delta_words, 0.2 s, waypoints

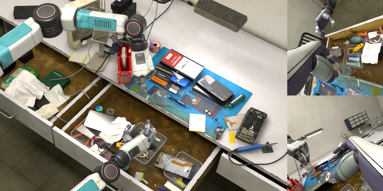R 45 1372 1001, 5 24 97, 94 -34 3, 56, tips 15 12 122, 21 84 123, 4 83 123, -13 84 120, -28 84 106. L 52 1354 1201, 16 98 13, -11 -11 99, 14, tips 15 -31 123, 23 -60 122, 6 -61 122, -8 -29 64, -17 -31 56. Camera 1521, 3 77 64, 100 -5 0

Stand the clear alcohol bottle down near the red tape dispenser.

R right 0t500500500i500500500m500500500r500500500l500500500 L right 3 down 4 away 16 tipnear 2 ccw 16 tipleft 1 close 14t503485495i499507498m500505498r500500499l500500501
